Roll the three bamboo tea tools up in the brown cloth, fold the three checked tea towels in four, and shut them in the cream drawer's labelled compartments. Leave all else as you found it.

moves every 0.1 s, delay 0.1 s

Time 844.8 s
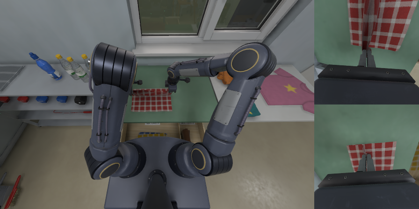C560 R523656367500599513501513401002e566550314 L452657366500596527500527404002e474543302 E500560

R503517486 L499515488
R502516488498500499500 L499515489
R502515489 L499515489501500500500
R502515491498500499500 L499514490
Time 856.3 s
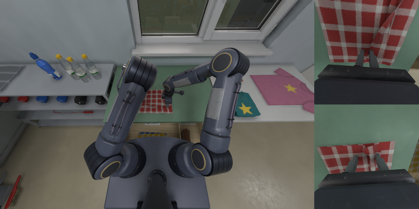C560 R518677356500600500501500400052e560559324 L460677361500600500501500400014e486560314 E500560

R500504498 L500504499
hold
L500502499
R500501499500500500503 L500502498500500500509
R500501498 L500502496
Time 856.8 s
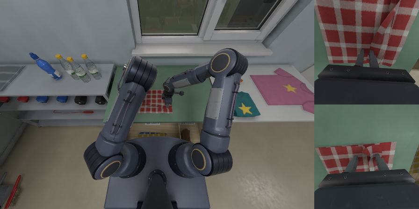C560 R518678356500600500501500400052e559560325 L460678361500600500501500400014e486561315 E500560

R500501497 L500502494500500500516
L500502494
R500501497500500500505 L500502494500500499523
L500502494
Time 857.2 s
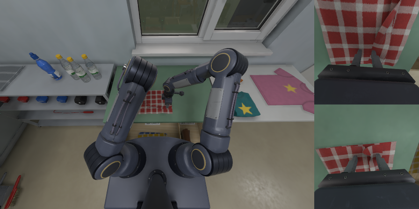C560 R518678355500600500501500400059e559560325 L460678360500600500500500400035e486561315 E500560

R500501497 L500502494500500500507
L500502494
R500501497500500500505 L499502494500500500507
L499502494
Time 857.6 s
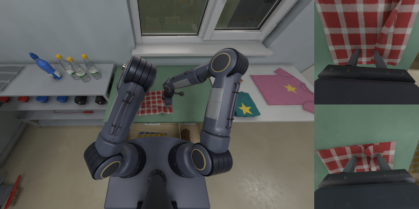C560 R518678355500600500501500400064e559560325 L460678358500600500500500400050e486560314 E500560

L500502494500500500507
R500501497 L500502494
R500501497500501500504 L500502494501500500507
R500501497 L500502494
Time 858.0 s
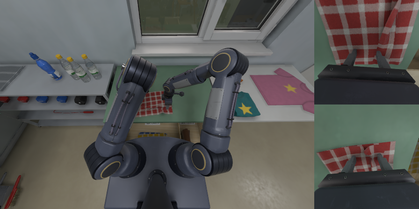C560 R518678354500600500501500400067e559560325 L460678356500600500500500400063e486559314 E500560

L500502494500500500507
R500501497 L499502494
R500501497500500500505 L499502494500500500507
R500501497 L499502494
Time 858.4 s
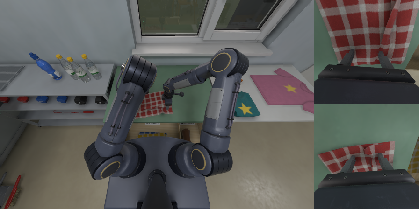C560 R518678354499600500500500400072e559559325 L460678355500600499500499400076e486558313 E500560

L500501494501500500507
R501501497 L500501494
R501501497500500499508 L500502494501500500507
L499502494
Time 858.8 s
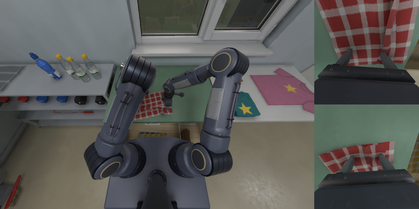C560 R518678353499600500501500400078e559559324 L461678353500600500501500400089e485557312 E500560

R500501498 L499502494500500500510
R500501497 L499502495
L499502494
R501501498
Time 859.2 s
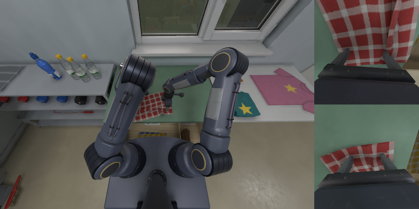C560 R518678353500600500501500400080e559559324 L461678351500600499501499400100e485557312 E500560

R501501498 L500501496
hold
hold
L499502498
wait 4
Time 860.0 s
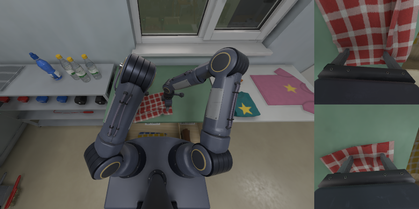C560 R518678352500600500501500400080e559559324 L461678351500600499501499400100e485556312 E500560

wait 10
R501498499 L499498498
R501495499 L499495498
R500491499 L500491499
R500489499 L500488499
R500488499 L500488499
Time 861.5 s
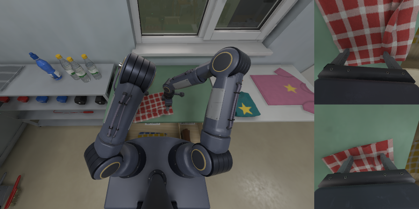C560 R518676352500600500501500400080e559558323 L461676350500600500501500400100e485555310 E500560

R500489499 L500490499500500500494
R500491498500502500500 L500492499500499500500
R501493496500504500492 L500494498500498500492
R503492493500507500500 L501495497500496500500
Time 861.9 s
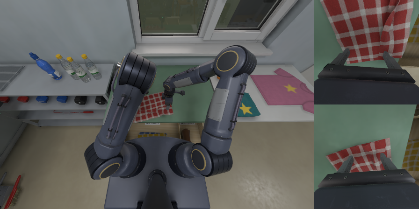C560 R518672352500600500499500400080e560555321 L461672350500600500501500400098e485553307 E500560

R504492492500510500500 L501496496500495500492
R504493491500512500500 L501496495500494500500
R504494490500513500500 L501497495500494500492
R504494490500513500500 L501497495500494500500
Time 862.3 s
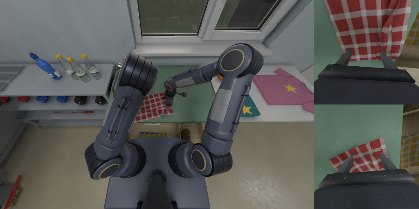C560 R520669349500600500486500401080e561552318 L461670349500600500508500400084e487552305 E500560

R504495490500511500500 L501497496500494500492
R503496492500509500492 L501497497501495500500
R502497494500506500500 L501498497501497500492
R501498497500503500492
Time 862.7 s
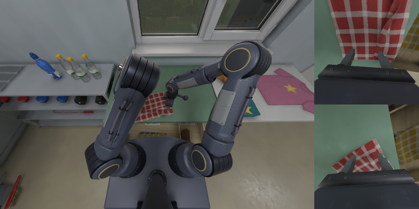C560 R522667345500600500469500405064e561548314 L462669347500600500517500401068e488551304 E500560

L500500499500500500492
R500500499500500500492
L500500499500500500492
R500499499500500500495
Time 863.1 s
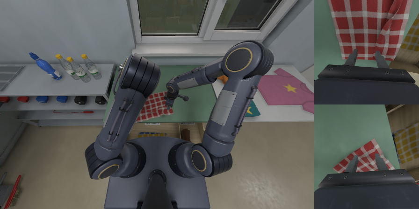C560 R522667345500600500466500406048e561548313 L462669347500600500518500402052e488551303 E500560

L500499499500500500492
hold
L499499500500500500492
hold
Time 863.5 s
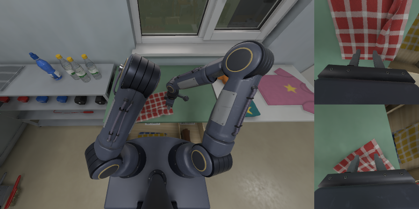C560 R522666345500600500466500406043e561548313 L462669347500600500518500402036e488551303 E500560

L500500499500500500492
hold
R500500499500501500500 L501500499500501500500
R502499499500502500500 L503500499499503500500
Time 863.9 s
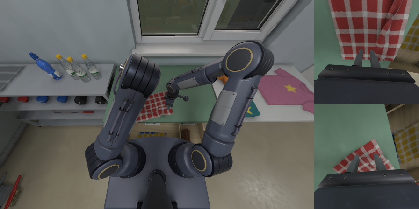C560 R522666345500600500466500406043e561548313 L462669347500600500518500402020e488551303 E500560

R505498498500503500500 L506500500498506500500
R508498497500504500500 L509500500498509500500
R509498497500505500500 L511501500498511500496
R510497497501506500500 L513501500497512500500e508506500
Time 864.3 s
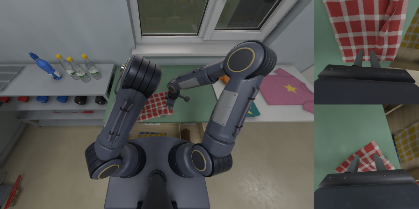C560 R524666344500600499462499407043e562547312 L464669347500600498510498400020e489552303 E500560

R511497497500507500500 L513501500496513500500
R512497497500507500500 L514501500497514500500
R511497497500507500500 L514502500497514500500
R510497497500507500500 L514501500497513500500
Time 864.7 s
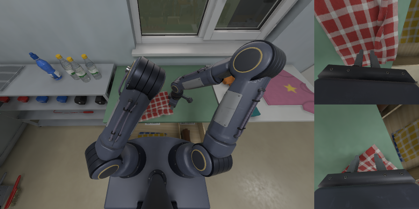C560 R529665343499600500454500411043e565545310 L470670348499600493490493401016e492553303 E500560

R510498497500506499500 L512501500497512500500
R509498497500505499500 L510502500497511500500
R506498498500504500500 L507503500498508500500
R504498499500503500500 L505503500499505500500
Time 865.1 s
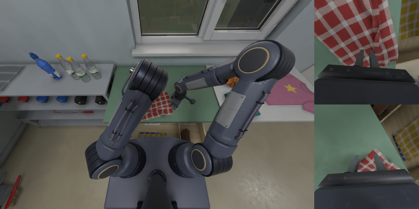C560 R533664343500600500446500416043e566544308 L475671348497599489472488405016e494555304 E500560

R502499499500502500500 L503503500499503500500
L501503499
R500499499 L500505499
L500507499
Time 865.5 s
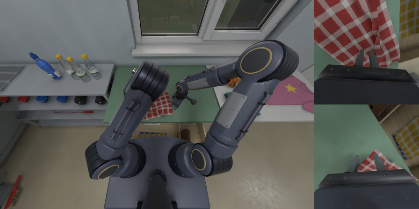C560 R534664342500600500443499418043e567544307 L477673348496599487467487407016e494557305 E500560

L499508499
L499508499
L500507499
L500506500
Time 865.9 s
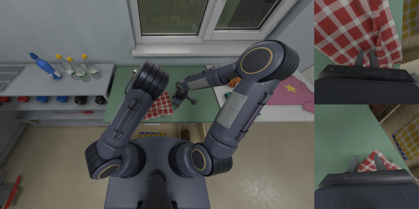C560 R535664342500600500443500418043e567544307 L477676348496599487467487407016e495559306 E500560

L499504499
L499502499
L499501499501500500500
L499501498
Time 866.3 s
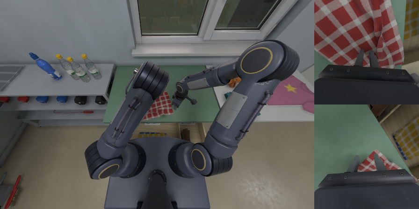C560 R534664342500600500443500418043e567544307 L477678349496599487467487407016e495560308 E500560

L499501497502500500507
L498501496503500499500
L497501495502500499513
L497501494502500499500
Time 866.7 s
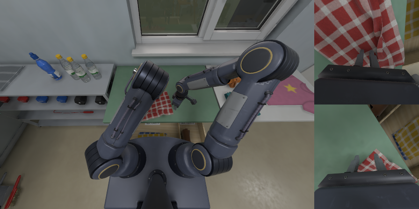C560 R534664342500600500443500418043e567544307 L477678348497600491467490406016e494558307 E500560

L498501495502500499520
L499501495
L499501496501500500506
L498501494501500500500
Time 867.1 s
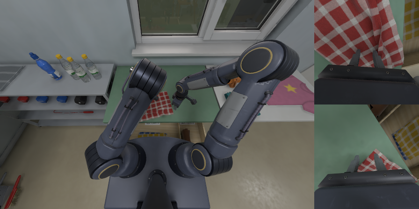C560 R534664342500600500443500418043e567544307 L476678346498600493467493406036e493556306 E500560

L498501495501500499507
L498501495
L498501495500500500507
L498501494
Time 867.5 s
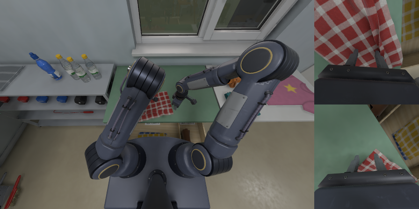C560 R534664342500600500443500418043e567544307 L476678345499600495467495406049e491555305 E500560

L498501495500500500506
L498501495500500500500
L498501495500500500507
L498501494
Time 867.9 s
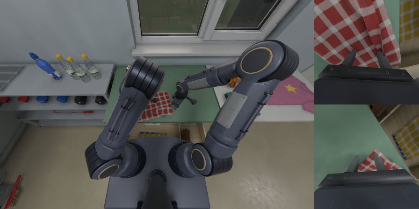C560 R534664342500600500443500418043e567544307 L475678343499600496467496406062e491554305 E500560

L498501495500500500506
L498501495
L498501495500500500507
L498501495
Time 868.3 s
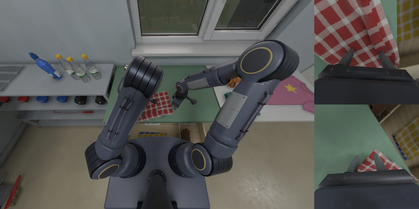C560 R534664342500600500443500418043e567544307 L475678342499600497467497406075e490553304 E500560

L498501495500500500506
L498501494
L498501495499500500507
L498501495
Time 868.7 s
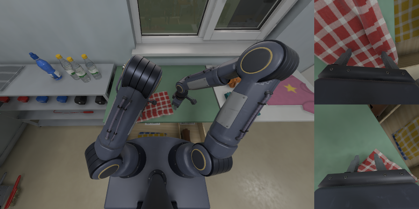C560 R534664342500600500443500418043e567544307 L474678340499600498467498406088e489552304 E500560

L498501496500500500510
L498501495
L498501495
L498500495499500500497
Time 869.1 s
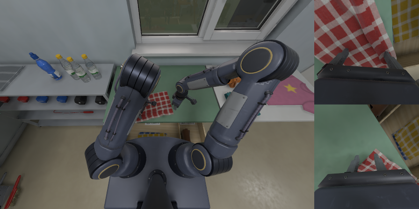C560 R534664342500600500443500418043e567544307 L474678339500600499467499406105e488551304 E500560

L499500497499500500490
L499501499499500500490
L500501499499500501509
hold
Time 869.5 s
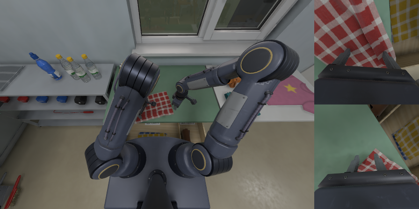C560 R534664342500600500443500418043e567544307 L473678338500600498467498406095e488551304 E500560

hold
hold
hold
L499501499
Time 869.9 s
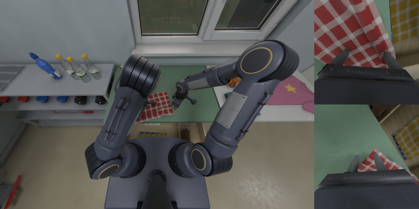C560 R534664343500600500443500418043e567544307 L473678338499600498467498406105e488551303 E500560

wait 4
L500499499500500500500
L500496499
L499493500501500500500
L499491500501500499500e501495493
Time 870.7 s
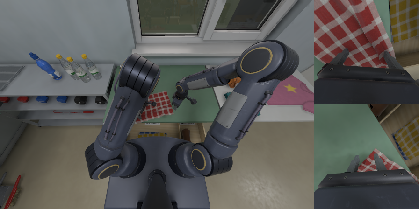C560 R534664342500600500443500418043e567544307 L473678337499600498467498406105e488550303 E500560

L500490499501500499500e501495493
L500491499
L499491501500501500500
L498491503500502500496
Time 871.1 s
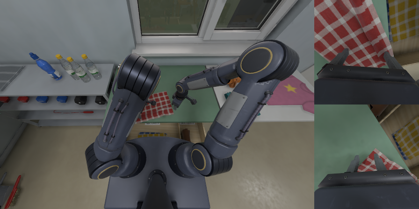C560 R534664342500600500443500418043e567544307 L473674338500600500467500406105e488548300 E500560

L497490506500503500500
L495490509500504500492
L494490511501505500500
L494491512501505500493
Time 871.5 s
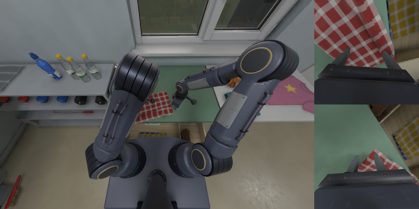C560 R534664342500600500443500418043e567544307 L472670340500600499463500407097e487547298 E500560

L494492511500505500500
L495493510500505500500
L496494508500504500500
L497495506
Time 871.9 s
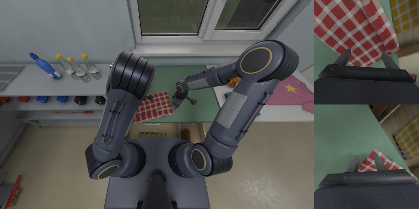C560 R535664342500600500443500418043e567544307 L470667345500600500456500410090e485546299 E500560

L499498502500501500500
L500499500
hold
hold
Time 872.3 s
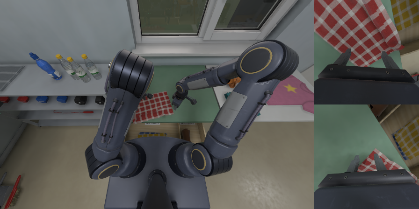C560 R534664342500600500443500418043e567544307 L469665347500600500454500411090e484546300 E500560

L499499501500503500500
L499499502500507500494
L498498504500509500500
L497497505500511500500
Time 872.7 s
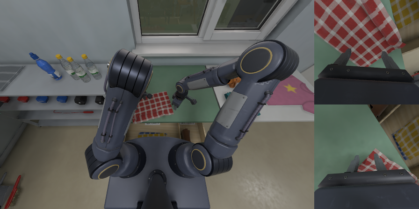C560 R535664342500600500443500418043e567544307 L469665348500600500448500415090e483546300 E500560

L496497507500513500500
L496496508501515500495
L497496508501517500500
L497496508500518500500
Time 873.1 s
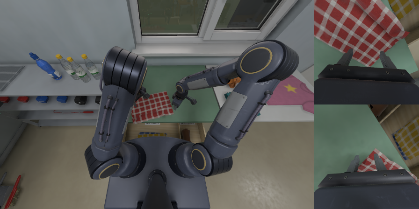C560 R535664342500600500443500418043e567544307 L468664351500600500431500427079e480545302 E500560

L497496509500518500500
L496496509500519500494
L497497509500520500500
L497497508500520500500
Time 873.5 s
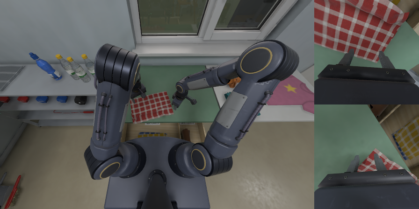C560 R535664342500600500443500418043e567544307 L466662356500600500414500450073e475545304 E500560

L498497507500520500500
L498498506500520500495e494502505
L499499507500519500500
L500499506500520500500
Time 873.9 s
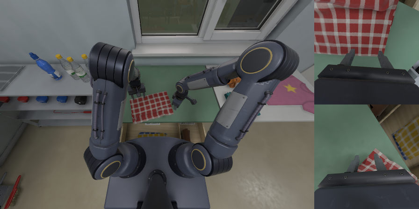C560 R535664342500600500443500418043e567544307 L465662359500600500402500478068e471545306 E500560

L500499505500522500500
L500499505500524500496
L500500505500525500500
L500500505500526500500
